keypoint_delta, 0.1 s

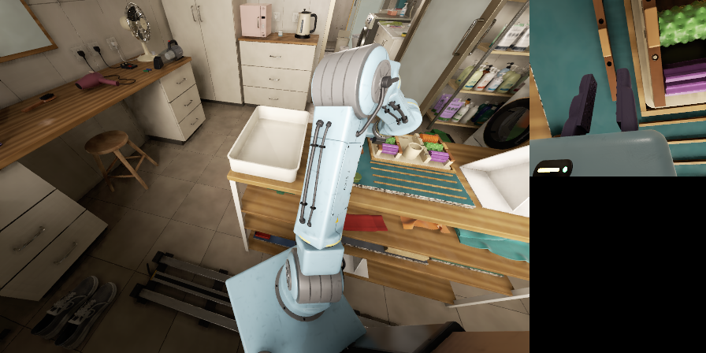R 418 417 575, 16 79 59, 96 0 -26, 24. Base. Camera 492, 0 75 66, 100 0 0

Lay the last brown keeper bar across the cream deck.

R493514500500500500500500500 B500500500
